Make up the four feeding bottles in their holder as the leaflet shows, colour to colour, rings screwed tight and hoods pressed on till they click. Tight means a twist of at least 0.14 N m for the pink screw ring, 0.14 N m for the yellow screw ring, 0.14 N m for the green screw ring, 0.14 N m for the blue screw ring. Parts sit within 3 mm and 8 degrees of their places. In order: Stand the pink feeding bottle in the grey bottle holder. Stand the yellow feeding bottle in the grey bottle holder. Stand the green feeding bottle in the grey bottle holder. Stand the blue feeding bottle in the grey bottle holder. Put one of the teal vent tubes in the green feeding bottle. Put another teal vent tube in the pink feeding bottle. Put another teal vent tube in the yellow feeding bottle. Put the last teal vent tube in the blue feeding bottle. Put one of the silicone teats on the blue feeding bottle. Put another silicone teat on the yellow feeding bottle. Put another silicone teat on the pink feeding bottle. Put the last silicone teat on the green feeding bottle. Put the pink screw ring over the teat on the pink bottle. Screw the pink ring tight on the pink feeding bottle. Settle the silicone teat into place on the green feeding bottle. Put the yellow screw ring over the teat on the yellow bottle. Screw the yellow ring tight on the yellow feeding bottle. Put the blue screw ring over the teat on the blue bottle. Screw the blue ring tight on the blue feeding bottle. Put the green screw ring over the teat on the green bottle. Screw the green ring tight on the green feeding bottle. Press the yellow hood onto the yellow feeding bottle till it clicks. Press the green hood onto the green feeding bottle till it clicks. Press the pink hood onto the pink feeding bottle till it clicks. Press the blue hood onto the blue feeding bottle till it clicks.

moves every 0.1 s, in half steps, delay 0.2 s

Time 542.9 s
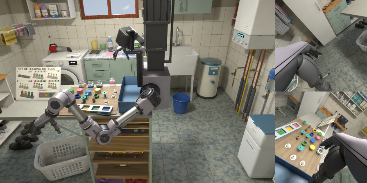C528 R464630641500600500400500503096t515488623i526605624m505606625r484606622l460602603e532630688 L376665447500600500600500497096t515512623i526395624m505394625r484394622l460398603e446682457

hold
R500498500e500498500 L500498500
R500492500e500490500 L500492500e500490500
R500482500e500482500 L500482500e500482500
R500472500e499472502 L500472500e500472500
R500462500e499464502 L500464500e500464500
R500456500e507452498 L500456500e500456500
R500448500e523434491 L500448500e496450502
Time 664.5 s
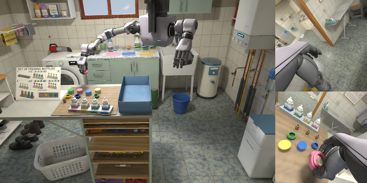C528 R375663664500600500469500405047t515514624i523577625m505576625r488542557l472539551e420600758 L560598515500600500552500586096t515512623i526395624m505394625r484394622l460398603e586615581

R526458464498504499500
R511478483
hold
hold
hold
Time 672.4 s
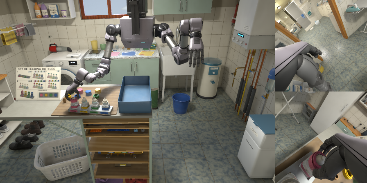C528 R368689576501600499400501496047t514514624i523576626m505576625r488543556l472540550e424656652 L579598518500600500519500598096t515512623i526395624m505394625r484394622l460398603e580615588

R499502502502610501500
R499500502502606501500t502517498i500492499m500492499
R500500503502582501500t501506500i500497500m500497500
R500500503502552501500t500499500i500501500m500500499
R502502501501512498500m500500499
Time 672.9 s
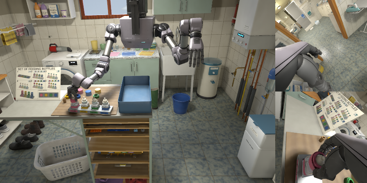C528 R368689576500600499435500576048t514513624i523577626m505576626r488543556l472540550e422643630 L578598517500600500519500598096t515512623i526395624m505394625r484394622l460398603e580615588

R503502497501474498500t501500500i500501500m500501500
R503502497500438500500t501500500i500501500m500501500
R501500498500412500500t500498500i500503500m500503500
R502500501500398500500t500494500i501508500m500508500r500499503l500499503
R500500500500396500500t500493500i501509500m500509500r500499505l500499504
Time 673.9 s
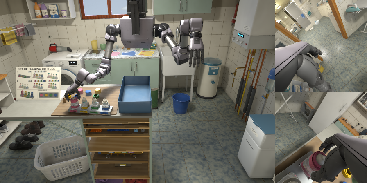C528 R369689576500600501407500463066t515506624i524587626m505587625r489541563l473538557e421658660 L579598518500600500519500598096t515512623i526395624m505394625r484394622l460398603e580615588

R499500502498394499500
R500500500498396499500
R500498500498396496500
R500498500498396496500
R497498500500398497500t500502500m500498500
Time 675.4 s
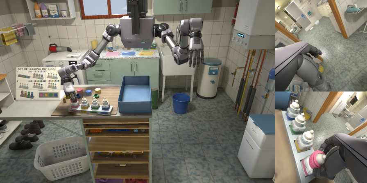C528 R369689576500600501522501402048t514516624i523580625m505579625r489540563l473537557e391645673 L578598518500600500519500598096t515512623i526395624m505394625r484394622l460398603e580615588

R501500498499604502500l500500498
R501500498499606502500t503521496r500500497l500500498
R500500497499606502500l500500498
R500500497500606503500r500501497l500501498
R500500497500604503500
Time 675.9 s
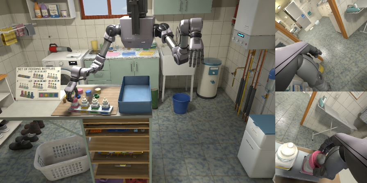C528 R369689576501600500441501419048t515516624i523579625m505578625r489540559l473537554e409656672 L579598518500600500519500598096t515512623i526395624m505394625r484394622l460398603e580615588

R500500497500602503500
R500500497502604501500r500501498l500501498
R500500497502604501500
R498500499502604501500
R500500500502604501500
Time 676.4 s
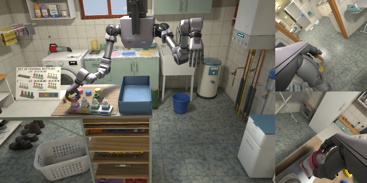C528 R369689576501600499400501509048t514515624i523578625m505578625r488542556l473539552e424656651 L579598518500600500519500598096t515512623i526395624m505394625r484394622l460398603e580615588

R500500500502604501500t503522496r500501500l500501499
R500500500502602501500t502517497i499492499m500492498
R500500500503580500500t501506500i500497500m500497500l500501500
R500500500503554500500t500499500i500501500m500501500r500499500l500499501
R500500500503528500500
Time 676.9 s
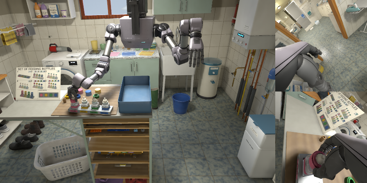C528 R369689576500600499435501576048t514515624i523579625m505578625r488543556l472540551e423643630 L578598517500600500519500598096t515512623i526395624m505394625r484394622l460398603e580615588

Ri500501500m500501500
Rt501500500i500501500m500501500
Rt501498500i500503500m500503500
Rt501493500i501506500m500507500r500499503l500499502
Rt501492500i501507500m500507500r500499505l500499505
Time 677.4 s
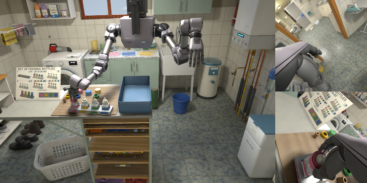C528 R369689576500600500445500584053t514513624i524581625m505580625r488542556l473539552e422639626 L578598518500600500519500598096t515512623i526395624m505394625r484394622l460398603e580615588

R500500500500488500500t500495500i500504500r500498506
R500500500500472500500r500499506l500500505
R502502501500444500500r500500505
R500500500500416500500
R502502501500402500500l500500501
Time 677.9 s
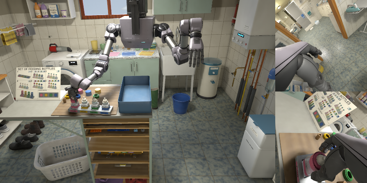C528 R369689576500600500429500570066t515506624i524587626m505587625r489540564l473538558e423644631 L578598517500600500519500598096t515512623i526395624m505394625r484394622l460398603e580615588

R502500501500398500500r500500501
R502500501500396500500
R499500502500394500500
R500500500498396499500
R500500500498396499500
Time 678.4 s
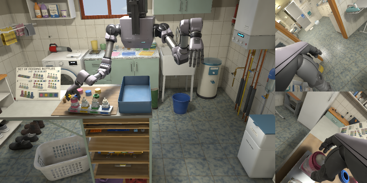C528 R369689576500600501401500486067t515506624i524587626m505587625r489540566l473538559e424657654 L579598518500600500519500598096t515512623i526395624m505394625r484394622l460398603e580615588

R500500500498398499500
R500500500498394499500
R500500500498396499500
R500498500500396497500
R499498502500396497500
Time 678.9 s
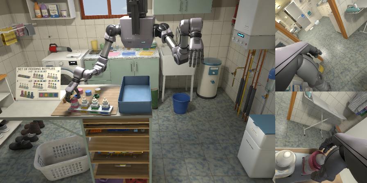C528 R369690576499600501453500412067t515506624i524587626m505587625r489540566l473538559e407656673 L578598518500600500519500598096t515512623i526395624m505394625r484394622l460398603e580615588

R499498502498396496500t500501500m500499500
R499500502498398496500t500504500i500496500m500496500
R497498500501398496500t500508500i499493500m500492500
R498496499501414496500t500510500i499490500m500490500
R500496497498438496500t500511500i499490500m500493500
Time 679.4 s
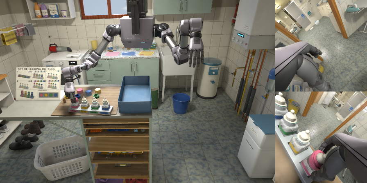C528 R369690577499600501550501414056t515511624i524582626m505582626r489540566l473538559e390644671 L579598518500600500519500598096t515512623i526395624m505394625r484394622l460398603e580615588

R500500500500478497500t500504500i500498500m500498500
R500500500501514498500t501512498i500495499m500496498r500500497l500500498
R502500501501554498500t502520496i499491498m500492497
R502500501500584500500t502521496i499490498m500491497r500500497l500500497
R500500500500600500500t502522496i499487498m500489497r500500497
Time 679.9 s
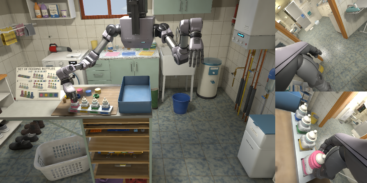C528 R369689576500600501551501414048t515515624i523579625m505578625r489540564l473538558e389643668 L578598517500600500519500598096t515512623i526395624m505394625r484394622l460398603e580615588

R501500498497604500500l500500498
R501500498499604502500m500489498r500500497l500500498
R501500498499604502500r500500497l500500498
R501500496499604502500
R500500497499604502500r500501497l500501498
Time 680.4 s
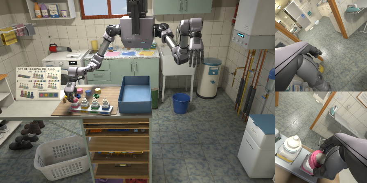C528 R369690576501600500455501411047t514516624i523578625m505577625r489540559l473538554e403654675 L579598518500600500519500598096t515512623i526395624m505394625r484394622l460398603e580615588

R500498497500606503500
R500498497500606503500
R501500496500606503500t503522496r500501499l500501498
R500500497500606503500
R500498497502606501500
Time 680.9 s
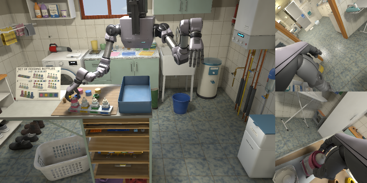C528 R369690576501600500403501475047t514515624i523578625m505577625r488541556l473539552e422658658 L579598518500600500519500598096t515512623i526395624m505394625r484394622l460398603e580615588

R498500499502606501500
R498500499502604501500
R498500499502604501500t503520497i499490499m500491498r500501500l500501500
R498498499502588501500t502509499i500495499m500496499
R499498502502562501500t501500500i500501500m500500501r500499500l500499500
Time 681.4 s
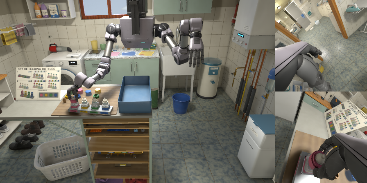C528 R369690576500600499423501564047t514515624i523578625m505577625r488542556l472540551e424646634 L579598518500600500519500598096t515512623i526395624m505394625r484394622l460398603e580615588

R500500503503522500500t500499500m500501500r500499500l500499500
R500500500503486500500i500501500
R500502500500446500500t500500499i500501500m500501500
R500502500500416500500t500499500i500502500m500502500
R502502501500400500500t500495500i500505500m500506500r500500502l500500501
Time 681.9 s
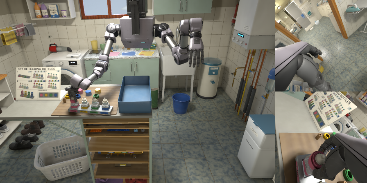C528 R369690576500600500429500570052t514513624i523580625m505579625r488542556l472539551e423644631 L578598517500600500519500598096t515512623i526395624m505394625r484394622l460398603e580615588

R503500500500398500500t501492500i501507500m500509499r500499505l500499504
R500500500500398500500t501494500m500507500r500498506l500499505
R500500500500396500500t501498500m500503500r500499506l500499505
R500500500500396500500r500500505l500499505
R500498500497394500500
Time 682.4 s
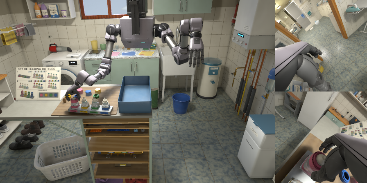C528 R369690576500600501401500487067t515506624i524587625m505588625r489540562l473538556e424657654 L578598518500600500519500598096t515512623i526395624m505394625r484394622l460398603e580615588

R499498502498394499500r500500502
R500500503498396499500
R500500500498396499500
R500500500500394497500
R500498500500396497500
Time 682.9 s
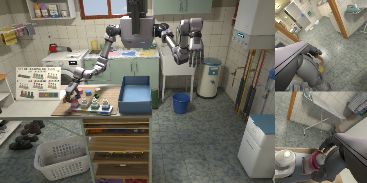C528 R369690576499600501453500412066t515506624i524587625m505588625r489540566l473537559e407656673 L579598518500600500519500598096t515512623i526395624m505394625r484394622l460398603e580615588

R500498500498396496500t500502500i500499500m500499500
R500498500498396496500t500505500i500495500m500496500
R497498500500398497500t500509500i499492500m500492500
R498496499500412497500t500511500i499490500m500490500
R500496497500438497500t500505500i500495500m500490500
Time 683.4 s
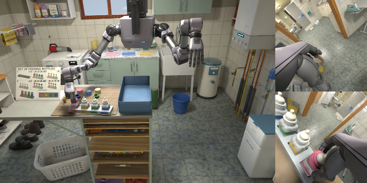C528 R369690577498600501543501410057t515511624i524583625m505584625r489540566l473537559e390644671 L578598518500600500519500598096t515512623i526395624m505394625r484394622l460398603e580615588

R500498500500466497500t500498500i500501500m500499500
Rt500506500i500498500m500499499
Rt500516498i500494499m500496498r500500497l500500498
Rt501523496i499489499m500491498
Rm500490498r500500497l500500497
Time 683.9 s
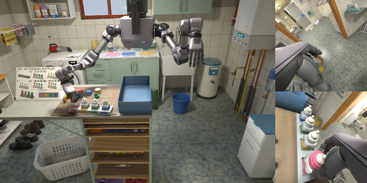C528 R369690576499600500568500426050t515515624i523580625m505579625r489540565l473537559e389641663 L578598518500600500519500598096t515512623i526395624m505394625r484394622l460398603e580615588

Rt502521496i499487498m500488497r500500497
R500500500500512500500l500500498
R500500500500528500500t502521496r500500497l500500498
R502500501500558500500
R500500500500590500500m500489498r500501497l500501498
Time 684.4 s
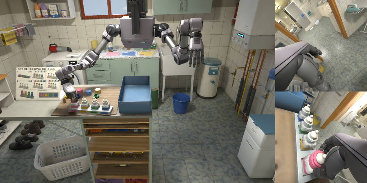C528 R369690576500600500561500420048t515516624i523579625m505578625r489540560l473537555e389642665 L578598518500600500519500598096t515512623i526395624m505394625r484394622l460398603e580615588

R503502500500610500500
R501500498499612502500
R501500498499612502500r500501498l500501498
R501500498499616502500
R501500498499614502500
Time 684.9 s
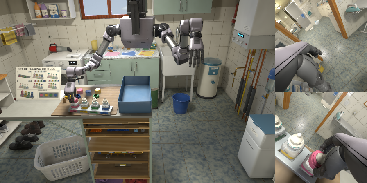C528 R369690576500600501473501404048t514516624i523579625m505578625r488541557l473539553e401652676 L578598518500600500519500598096t515512623i526395624m505394625r484394622l460398603e580615588

R500500497500612503500
R500500497500614503500t503522496r500501500l500501499
R500500497500612503500
R500500497502592504500
R500500497503564503500
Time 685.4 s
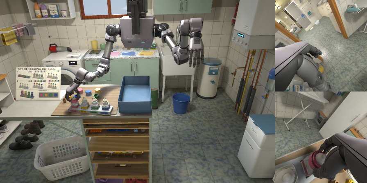C528 R369690576501600499402501481048t515515624i523578625m505578625r488543556l472540551e422658658 L579598518500600500519500598096t515512623i526395624m505394625r484394622l460398603e580615588

R500500500502548501500
R499500502502540501500
R500500500502538501500
R498500499502538501500
R498500499502538501500
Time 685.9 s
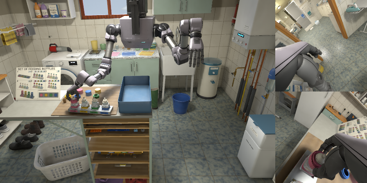C528 R369690576500600500402500519048t515515624i523578625m505578625r488543556l472540551e425654646 L579598518500600500519500598096t515512623i526395624m505394625r484394622l460398603e580615588

R500500500502536501500
R499500502502538501500
R497500500500538500500
R497498500500538500500
R497498500500538500500t506523496i499489499
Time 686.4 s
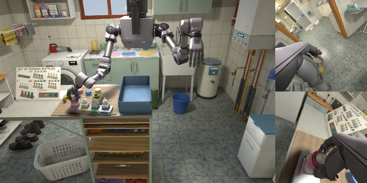C528 R369690576500600499415500553048t512515624i523577625m505578625r488543556l472540551e425649638 L579598518500600500519500598096t515512623i526395624m505394625r484394622l460398603e580615588

R500500500502532501500
R500498500502522501500
R500500500500514500500
R499500502500512500500
R499500502500514500500
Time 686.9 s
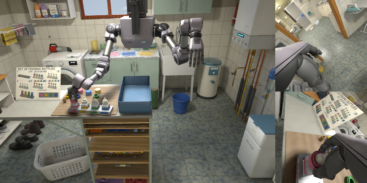C528 R369690576500600500428500569048t514515624i523578626m505578625r488543556l472540551e424645632 L579598518500600500519500598096t515512623i526395624m505394625r484394622l460398603e580615588

R500500500500514500500
R500500500501514498500t507523495
R500500500501514498500
R500500500500500500500
hold
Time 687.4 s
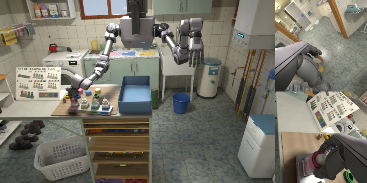C528 R369690576500600500436500577048t512515624i523577626m505578625r488543556l472540551e423642629 L578598517500600500519500598096t515512623i526395624m505394625r484394622l460398603e580615588

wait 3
R500498500t507521497i499490499m500491498
Rt503509499i500496499m500496499
Rt500499500i500500499m500499500
Ri500501500m500501500
hold
R498498499t501500500i500501501m500501500
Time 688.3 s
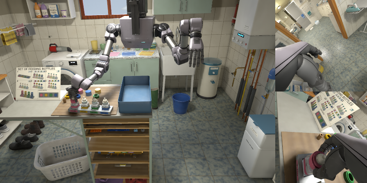C528 R369690576500600500434500575051t513513624i523579625m505579626r488543556l472540551e423643630 L578598518500600500519500598096t515512623i526395624m505394625r484394622l460398603e580615588

Rt500499500i500502500m500502500
R500496500500498500500t500495500i500505500m500506500r500499501l500499501
R502486501500488500500t501493500i501506500m500507500r500499505l500499504
R502472501500474500500t501495500m500505500r500497507l501498506
R503454500500458500500t501498500r500498507l501498506
R507442498500444500500t501504500i500500499m500498499r500499506l500499505
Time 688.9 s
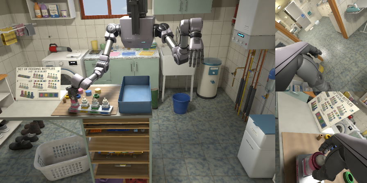C528 R369688576500600500430500571063t514508624i524585626m505586626r488542559l473539553e423644632 L578598517500600500519500598096t515512623i526395624m505394625r484394622l460398603e580615588

R521448497500438500500t500507500i500498499m500495499
R536464494500438500500i500496500m500495500
R552480492500436500500i499494500m500495500
R562492490500436500500t500503500i500497500m500499500
R566496491500438500500t501510499i500495499m500496499r500500498l500500498
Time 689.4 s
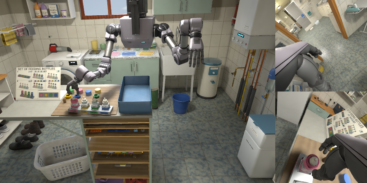C528 R376676575500600500402500522053t515513624i524582625m505581625r489540566l473538559e429653642 L578598517500600500519500598096t515512623i526395624m505394625r484394622l460398603e580615588

R570496489500438500500t500501500i500499500m500499500r500500499l500500501
R567494489500438500500t500498500r500499500l500500501
R564496489500438500500r500500501
R564496489500436500500
R567496489500436500500
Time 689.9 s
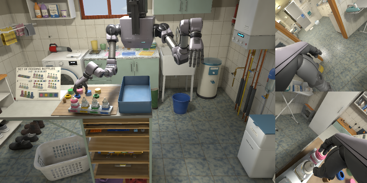C528 R393674572499600500406500466049t515515624i523579625m505579625r489540566l473538560e443659651 L578598518500600500519500598096t515512623i526395624m505394625r484394622l460398603e580615588

R566494491500440500500
R562496490500442497500
R546508492500456497500
R528518495500472500500
R514516499500486500500
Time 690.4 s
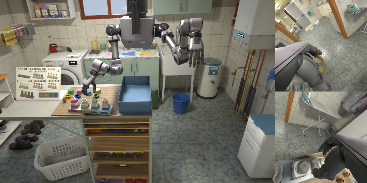C528 R409674569500600500436500423050t515514624i523579625m505579625r489540566l473538560e453660656 L578598517500600500519500598096t515512623i526395624m505394625r484394622l460398603e580615588

R506506500
hold
hold
R498514499
R498530499
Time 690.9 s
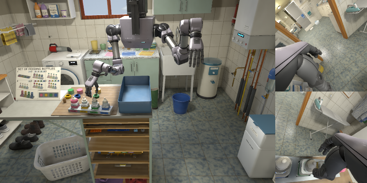C528 R411676569500600500441500419050t515514624i523579625m505579625r489540566l473538560e454660657 L578598518500600500519500598096t515512623i526395624m505394625r484394622l460398603e580615588

R500540500
R502540501
R500540500
R499534502
R500522500
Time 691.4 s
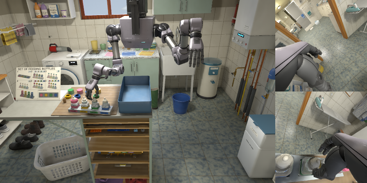C528 R411684569500600500441500419050t515514624i523579625m505579625r489540566l473538560e454662661 L579598518500600500519500598096t515512623i526395624m505394625r484394622l460398603e580615588

hold
hold
Rt500502500i500498500m500499500
Rt500506500i500495500m500495500
Rt500509500i499492500m500492500
Rt500511500i499490500m500490500
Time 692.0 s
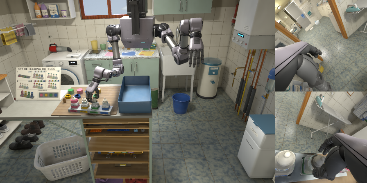C528 R411688569500600500441500420046t515516624i523577625m505578625r489540566l473538560e453662662 L578598518500600500519500598096t515512623i526395624m505394625r484394622l460398603e580615588

Rt500510500i499489500m500489500
Rt500509500i499490500m500490500
Rt500498500i500500499m500495500
Rt501502499i500498499m500500499
Rt501507498i500497499m500499499r500500498l500500498
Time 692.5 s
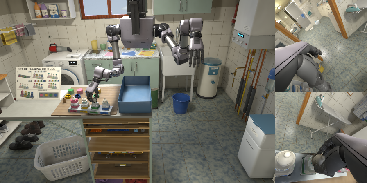C528 R411688569500600500441500420026t514525625i522567626m505565626r489540566l473538560e453662662 L578598517500600500519500598096t515512623i526395624m505394625r484394622l460398603e580615588

Rt501511498i500495500m500498499r500500497
Rt500508498m500498499r500500497l500500497
Ri500494499m500497499r500500497
Rt501507499r500500497l500500498
Rr500500497l500500498
